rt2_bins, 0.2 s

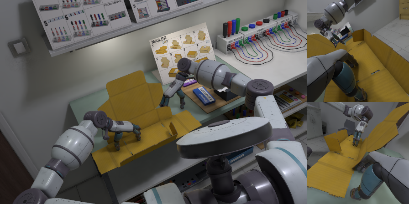R 856 -90 825, -24 2 -97, -11 99 5, 73, tips 21 11 153, 29 104 154, 6 105 154. L 711 222 822, 2 0 -100, -25 97 0, 98, tips 22 0 154, 30 -116 155, 5 -121 154. Base. Camera -270 260 1879, 75 -15 -64, -29 -95 -11

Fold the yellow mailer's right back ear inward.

0 106 125 129 140 110 127 98 128 128 128 128 128 128 128 128 128 128 128 128 128 128 128 52 128 127 128 128 129 127 128 129 128 128 128 128
